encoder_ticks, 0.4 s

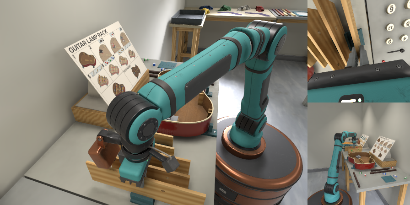R joints -41 21 76 0 83 59, 676 527 96, 0 0 -100, 31 95 0, 8. Camera 635 788 549, 0 -80 -60, -100 1 -2
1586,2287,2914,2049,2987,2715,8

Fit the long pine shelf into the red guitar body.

1601,2256,2852,2049,3080,2701,0
